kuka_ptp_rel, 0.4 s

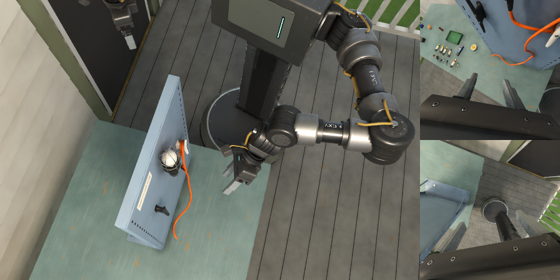R joints 156 35 -130 119 -73 49 -157, 400 -299 1355, -5 -2 -100, -68 -74 5, 110. L joints 107 36 -103 114 -61 -19 100, 603 174 1185, 55 -22 -81, -79 -46 -41, 55. Torso joints 876. Camera 861 269 2233, -31 -19 -93, -53 85 0

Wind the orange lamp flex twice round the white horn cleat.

R: PTP_REL {A1 -0.06, A2 -0.06, A3 -0.04, A4 -0.13, A5 -0.01, A6 0.01, A7 -0.10}
L: PTP_REL {A1 -2.91, A2 -0.81, A3 -2.35, A4 -10.48, A5 6.66, A6 -8.36, A7 -10.13}
